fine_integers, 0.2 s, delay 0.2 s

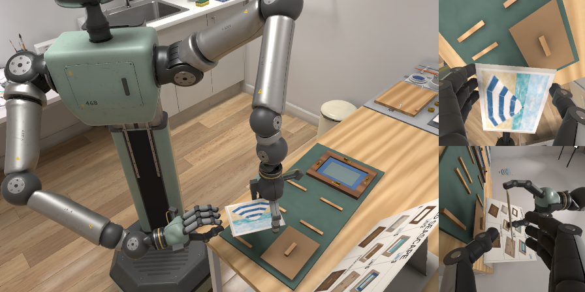R 420 305 124, -17 98 11, 3 -11 99, 40, tips 0 -30 145, 23 28 147, 0 28 147, -23 28 147. L 394 455 137, -2 -1 -100, 98 18 -2, 106, tips 0 66 144, 23 -58 147, 0 -58 147, -23 -58 147. Base. Camera 1032 339 904, -78 -1 -63, 3 100 -6
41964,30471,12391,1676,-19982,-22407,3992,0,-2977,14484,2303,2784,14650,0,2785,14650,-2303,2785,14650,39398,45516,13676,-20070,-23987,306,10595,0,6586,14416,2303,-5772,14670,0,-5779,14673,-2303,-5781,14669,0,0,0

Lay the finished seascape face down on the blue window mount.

41935,30751,12388,1671,-19975,-22414,3554,0,-2627,14484,2303,2434,14650,0,2435,14650,-2303,2435,14650,39452,45521,13662,-20066,-24030,278,9105,0,5773,14559,2303,-5331,14665,0,-5333,14667,-2303,-5369,14699,-9,11,-1
